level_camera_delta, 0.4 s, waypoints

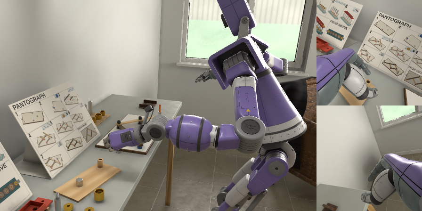R 271 421 1896, -81 58 12, 15 0 99, 19, tips 15 23 124, 15 71 126, 7 44 74, -10 40 66. L -145 484 1034, -33 62 71, 91 -1 42, 23, tips 15 -21 124, 15 -74 126, 6 -43 74, -10 -40 66. Base. Camera 1422, 1 30 95, 100 -4 0

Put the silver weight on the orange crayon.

R500500500500500500499t500500500i500501499m500500499r500500500 L444544356497455499499t500500500i500500500m500500500r500500500 B500500500
